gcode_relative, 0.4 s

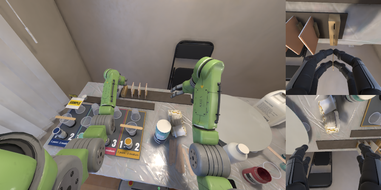R 553 -170 303, 34 2 -94, 0 100 2, 126, tips 18 -74 147, 18 74 147, -18 74 147, -18 -74 147. L 771 279 146, 62 0 -79, 0 100 0, 0, tips 18 6 147, 18 -8 147, -18 -8 148, -18 7 148. Base. Camera 112 11 776, 65 9 -75, 14 -99 0

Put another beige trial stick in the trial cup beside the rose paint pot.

T2 G91 G1 X0.3 Y0.2 Z39.8
T2 M100 (thumb) 0.0 -0.4 -1.6
T2 M100 (index) 0.0 1.2 -2.6
T2 M100 (middle) 0.0 1.7 -2.4
T2 M100 (ring) 0.0 -4.6 -2.7
